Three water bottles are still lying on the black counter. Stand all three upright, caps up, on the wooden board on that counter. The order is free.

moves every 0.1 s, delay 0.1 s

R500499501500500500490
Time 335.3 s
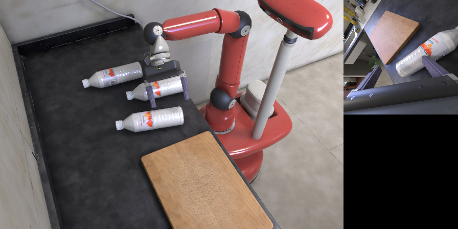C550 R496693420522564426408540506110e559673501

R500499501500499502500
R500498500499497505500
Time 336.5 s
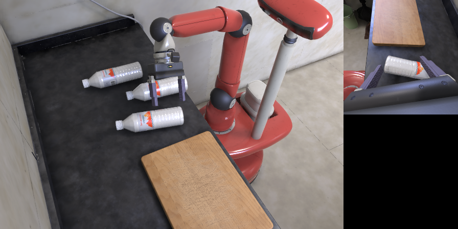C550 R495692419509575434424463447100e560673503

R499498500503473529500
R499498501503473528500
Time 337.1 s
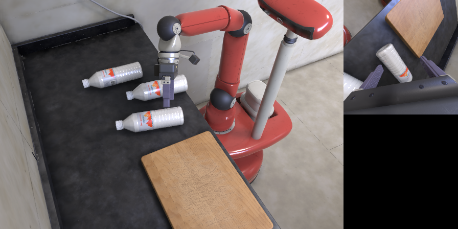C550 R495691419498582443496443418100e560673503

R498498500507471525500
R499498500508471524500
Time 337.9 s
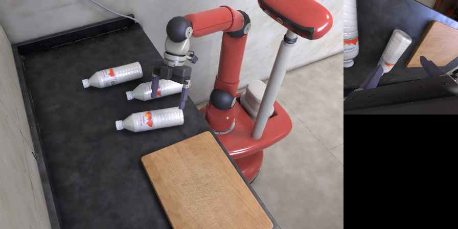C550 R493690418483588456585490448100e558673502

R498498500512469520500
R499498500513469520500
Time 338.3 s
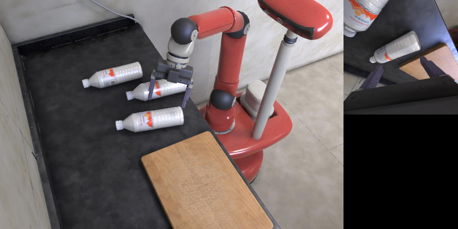C550 R493690418476590463597522491100e557673501

R499499500515469517500
R499498501516469516500
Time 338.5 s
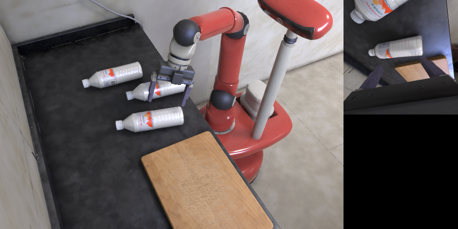C550 R492690417473590467593533516100e557672500

R499497501516468516500
R499498500517468515500
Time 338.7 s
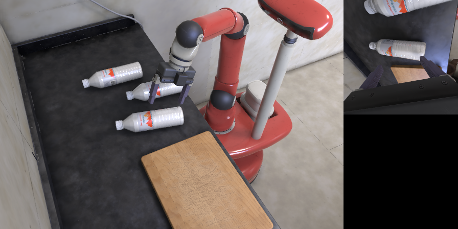C550 R492689417470591471583540539100e556672499

R499499500518468514500
R499499500519469513500
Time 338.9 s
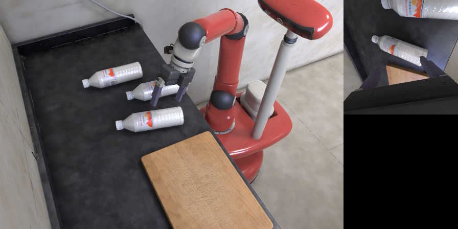C550 R492689417466591474566542562100e556672498

R499498500519468513500
R499497500519468512500
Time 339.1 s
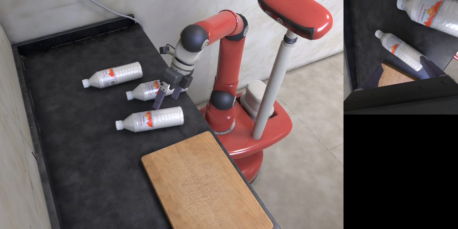C550 R492689417463591479547538580100e555672497

R499498500519469511500
R499498500520470510500
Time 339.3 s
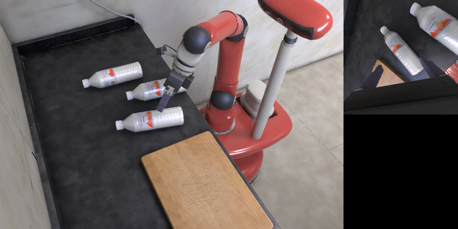C550 R492688417460590482524529593100e555672496

R499498500519473509500
R499498500516478507500
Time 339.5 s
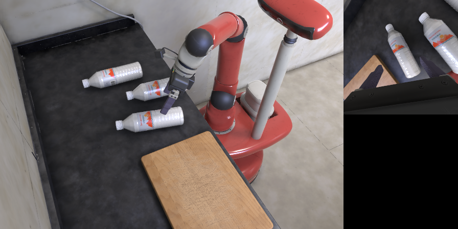C550 R491688416457589487502516599100e554672494

R500499499511484504500
R500499499507489502500
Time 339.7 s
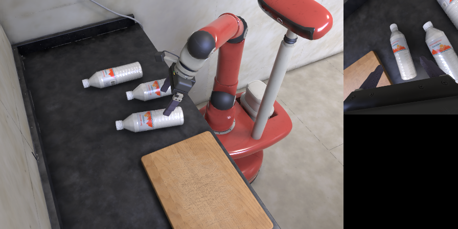C550 R491688416455589490487505599100e554672493

R500500499504494501500
hold
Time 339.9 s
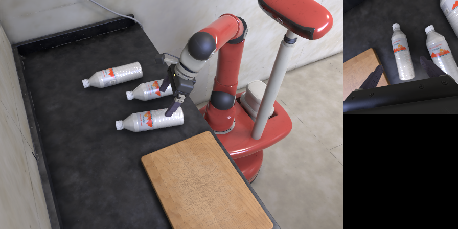C550 R491688416455589490480501598100e554672492

R500499501
hold
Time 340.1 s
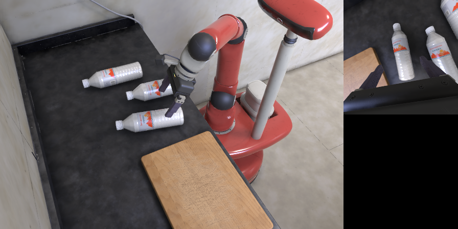C550 R491688415455589491480500598100e554672492

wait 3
R500499502
hold
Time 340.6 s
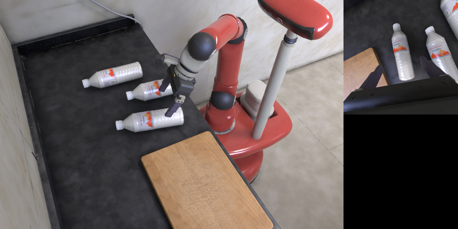C550 R491688416455589491480500598100e554672492

hold
hold
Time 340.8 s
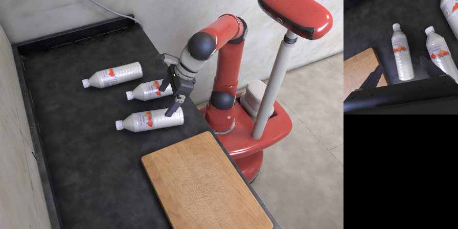C550 R491688416454589491480500598100e554672492

R498503501
R495508501
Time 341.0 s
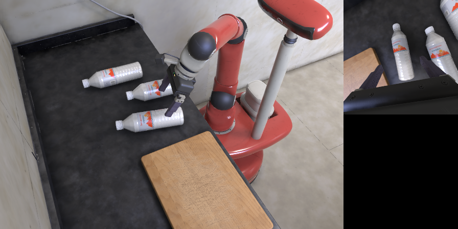C550 R491688416454589491480500598100e554672492

R490517500
R486525499500500500497
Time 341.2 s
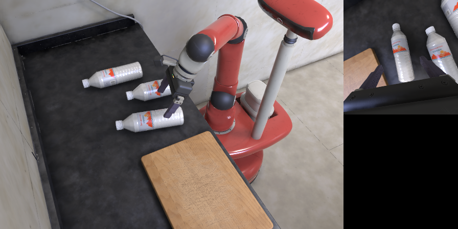C550 R490690416454589491480500598100e554672492

R483532498
R481535498
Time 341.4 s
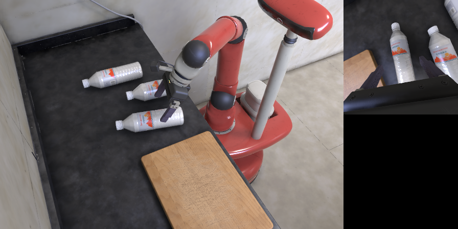C550 R486696415455589491480500598097e554672492

R482532498
R484528499500500501489
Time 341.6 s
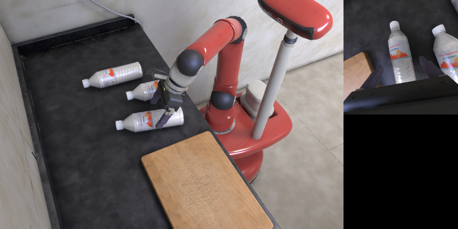C550 R482703415455589491480500598097e553672492

R488522499
R491517499499500500494
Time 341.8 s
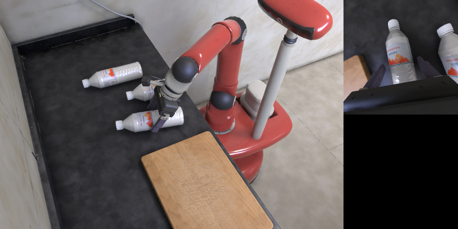C550 R479709414454588491480499598086e553672492

R494510500
R497506501
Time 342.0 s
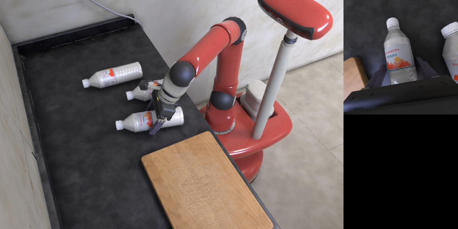C550 R478712414454589491480500598080e553672491

R499502501
hold
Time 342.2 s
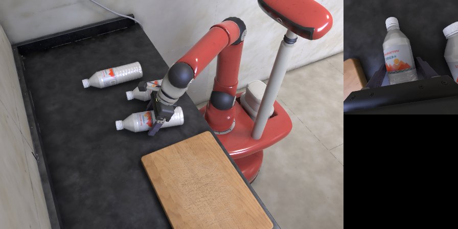C550 R477713414454588490480500598080e553672491

hold
R500499501500500500470
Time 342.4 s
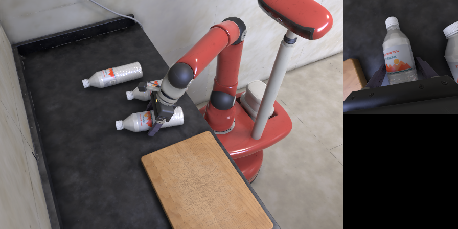C550 R477713414454588490480500598080e553672491

hold
hold
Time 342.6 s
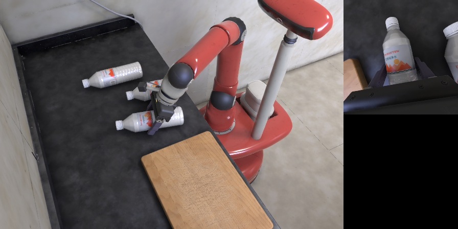C550 R477713414454588491480500598065e553672491

hold
R501498501
R501494501
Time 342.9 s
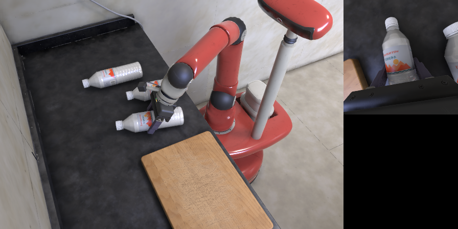C550 R477713414454588491480500598064e553672491

R501487501
R501477501
